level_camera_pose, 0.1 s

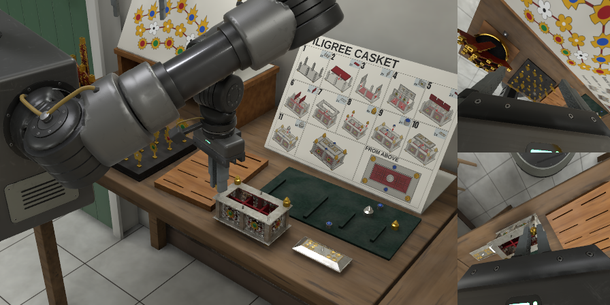R -16 693 1008, 0 100 0, -60 0 80, 13. L -221 501 1483, 0 100 0, 98 0 -20, 110. Base. Camera 788, 0 52 85, 100 -1 0
R496673502500600500440500580013 L445625621500600500598500480110 B500500500

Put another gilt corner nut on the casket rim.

R496674502500600500440500580000
